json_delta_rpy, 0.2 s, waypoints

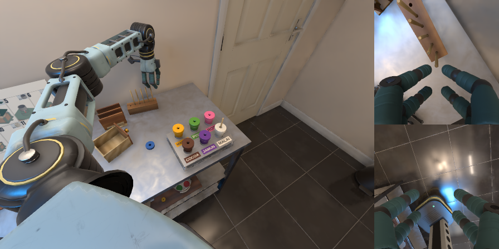R 478 -449 976, 0 -1 -100, -64 -77 1, 48, tips 19 -32 131, 19 32 132, -19 32 131, -19 -32 131. L 518 540 993, 0 0 -100, 90 43 0, 13, tips 19 15 131, 19 -15 131, -19 -14 131, -19 15 131. Base. Head 36 50. Camera 116 45 1421, 52 38 -77, 59 -81 0

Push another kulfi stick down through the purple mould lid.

{"right": {"position": {"x": -0.5, "y": -0.1, "z": 0.2}, "rotation": {"roll": -0.1, "pitch": 0.5, "yaw": 0.0}, "thumb": {"thumb_x": 0.2, "thumb_y": 0.2, "thumb_z": -0.2}, "index": {"index_x": 0.0, "index_y": -0.1, "index_z": 0.1}, "middle": {"middle_x": 0.0, "middle_y": -0.1, "middle_z": 0.1}, "ring": {"ring_x": 0.0, "ring_y": 0.1, "ring_z": 0.1}}, "left": {"position": {"x": 0.2, "y": -0.3, "z": -35.9}, "rotation": {"roll": 0.3, "pitch": 0.2, "yaw": -0.4}, "grip": 0.07, "thumb": {"thumb_x": 0.0, "thumb_y": -5.0, "thumb_z": 0.0}, "index": {"index_x": 0.0, "index_y": 5.0, "index_z": 0.0}, "middle": {"middle_x": 0.0, "middle_y": 4.0, "middle_z": 1.0}, "ring": {"ring_x": 0.0, "ring_y": -6.0, "ring_z": 0.0}}, "base": {"forward": -0.7, "left": 0.1, "turn_left": 0.0}}
